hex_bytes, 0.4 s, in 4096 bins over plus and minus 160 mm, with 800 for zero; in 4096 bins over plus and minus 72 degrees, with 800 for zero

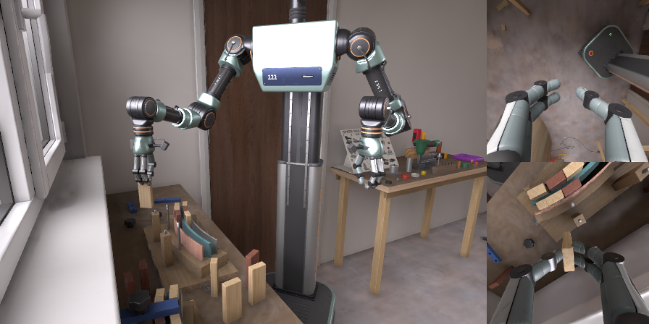R -319 301 954, -1 100 -1, -16 -1 -99, 11, tips 0 -14 145, 12 14 147, -12 14 146. L 390 303 920, 0 100 1, -33 -1 94, 23, tips 0 21 145, 12 -19 146, -12 -19 146. Base. Camera 1320, 0 25 97, 100 1 0

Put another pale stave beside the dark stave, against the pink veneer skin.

B9C9526BA7F97EFB47FFF8008008008008008008008008007FF7FC802800800800CEF800800800800800800800800800800800800
